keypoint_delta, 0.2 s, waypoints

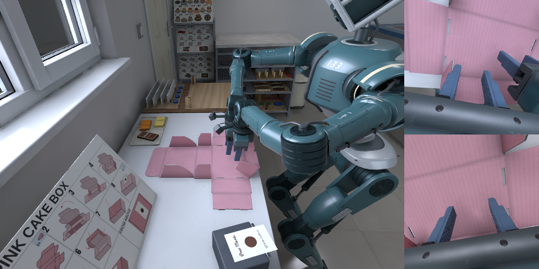R 87 600 822, -13 99 -1, 5 1 100, 56. L 110 553 717, -7 98 17, 8 -17 98, 36. Base. Camera 641, -2 54 84, 100 4 0

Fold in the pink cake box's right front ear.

R511468533512497518507503438 L486503522492505517487499436 B500500500
